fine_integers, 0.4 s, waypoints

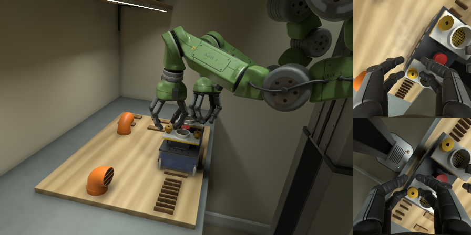R 297 -48 154, -9 19 -98, 81 58 4, 16, tips 18 -16 147, 18 16 147, -18 18 147, -18 -16 146. L 412 48 158, 4 -8 -100, -88 -48 0, 33, tips 18 25 147, 18 -24 147, -18 -25 147, -18 25 146. Base. Camera 277 735 473, 14 -91 -39, -98 -19 10
29663,-4834,15408,-13588,-26445,-1909,1562,1849,-1587,14658,1842,1575,14667,-1842,1780,14735,-1842,-1624,14645,41173,4768,15827,26602,-15692,1268,3297,1819,2454,14661,1842,-2444,14659,-1842,-2460,14689,-1842,2487,14647,0,0,0

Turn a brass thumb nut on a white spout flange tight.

29727,-4863,15444,-13731,-26399,-1978,1859,1849,-1788,14658,1842,1774,14667,-1842,1888,14734,-1842,-1730,14648,41088,4741,15797,26568,-15784,1310,3252,1819,2408,14664,1842,-2433,14664,-1842,-2470,14683,-1842,2912,14740,50,-3,0
